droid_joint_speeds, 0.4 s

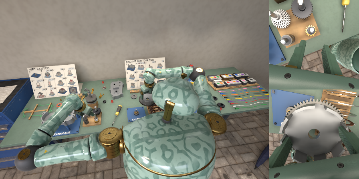R joints 116 18 -97 101 -107 104 -153, 444 -27 202, 3 0 -100, 37 -93 1, 95. L joints 85 98 -70 127 123 -88 20, 384 400 171, 28 -19 -94, -57 -82 0, 33. Torso joints 303. Base. Camera -190 181 865, 74 -12 -67, -17 -99 -1

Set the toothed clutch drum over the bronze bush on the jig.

[0.00, -0.01, 0.00, -0.01, 0.00, 0.00, 0.00, 0.00, 0.00, 0.00, 0.00, -0.01, 0.00, 0.00, -0.01, 0.70, 0.000, 0.002, 0.015, -0.014]
